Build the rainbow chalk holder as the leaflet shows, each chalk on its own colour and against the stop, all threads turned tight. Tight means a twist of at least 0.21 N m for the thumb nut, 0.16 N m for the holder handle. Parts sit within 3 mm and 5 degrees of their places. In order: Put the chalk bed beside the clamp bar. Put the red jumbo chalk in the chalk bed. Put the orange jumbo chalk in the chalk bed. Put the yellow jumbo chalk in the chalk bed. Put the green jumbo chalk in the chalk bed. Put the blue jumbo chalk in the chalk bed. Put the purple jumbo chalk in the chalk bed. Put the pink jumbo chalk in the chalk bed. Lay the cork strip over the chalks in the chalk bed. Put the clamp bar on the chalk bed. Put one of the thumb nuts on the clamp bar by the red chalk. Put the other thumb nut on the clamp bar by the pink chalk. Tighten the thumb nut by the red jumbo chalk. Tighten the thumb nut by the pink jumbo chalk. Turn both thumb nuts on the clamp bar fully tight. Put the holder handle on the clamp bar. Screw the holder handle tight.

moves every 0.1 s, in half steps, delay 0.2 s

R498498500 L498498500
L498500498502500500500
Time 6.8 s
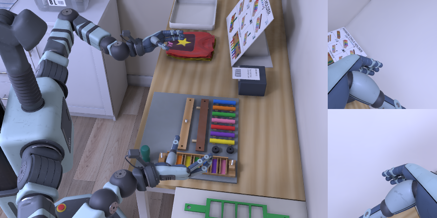C546 R509694400557484580582513444080t513490603i518589604m503590605r489590602e420712322 L500693522583482447447504415080t513510603i518411604m503411605r489410602e396701573

L502508494508502502500
L510524488518504507500
L515540481530506513500e514482495
L519558475543510514500e522474493
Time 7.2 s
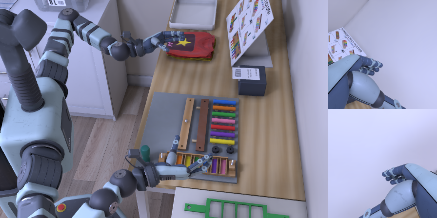C546 R509694400557484580582513444080t513490603i518589604m503590605r489590602e420712322 L501695520583488445446509417080t513510603i518411604m503411605r489410602e397700572

L519574471555514516500e526470493
L517590473567518520500e528466487
L511602482577522521500e527460483
L504612492583524519500e531456481
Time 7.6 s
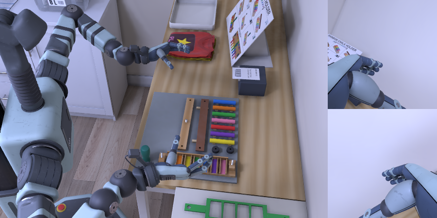C546 R510694400557484580582513444080t513490603i518589604m503590605r489590602e420712322 L505712514576522439435533431080t513510603i518411604m503411605r489410602e402694570

L496616506589528517500e535454477
L487618523593534517500e533452473
L475610539593538515500e531452471
L468600555593540513500e531452467
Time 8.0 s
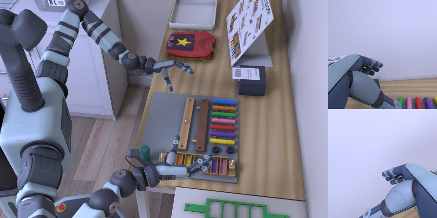C546 R510694400557484580582513444080t513490603i518589604m503590605r489590602e420712322 L505739516558568455419555477080t513510603i518411604m503411605r489410602e408685566

L461584569590540511500e527452465
L457568580584542511500e523456465
L457550586578542511500e521458465
L457534584570540509500e519462465
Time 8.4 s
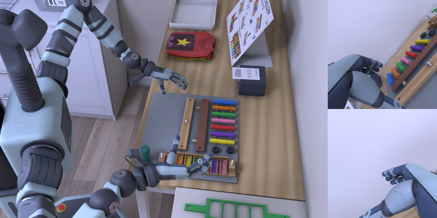C546 R510694400557484580582513444080t513490603i518589604m503590605r489590602e420712322 L497759531544590495418543538080t513510603i518411604m503411605r489410602e414675559

L461520577558536508500e517468467
L466508567548532508500
L472502555538526507500
L479498539528518505500
